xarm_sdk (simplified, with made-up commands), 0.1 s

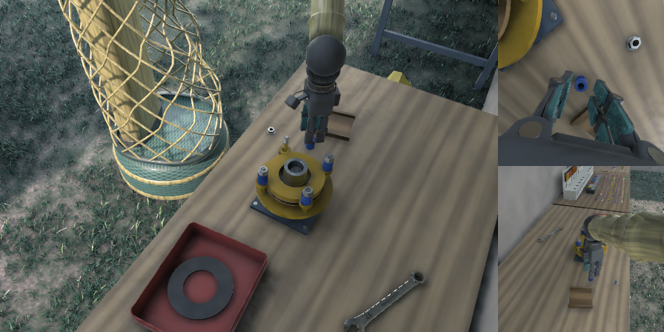R 654 -529 63, 0 1 -100, -30 95 1, 36. Camera 626 -1288 815, -12 63 -77, 98 18 0
arm.set_servo_cartesian([653.5, -529.0, 62.6, 179.6, -0.1, -162.3])
arm.set_gripper_position(273)

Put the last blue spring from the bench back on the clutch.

arm.set_servo_cartesian([653.5, -528.8, 60.9, 179.6, -0.1, -162.3])
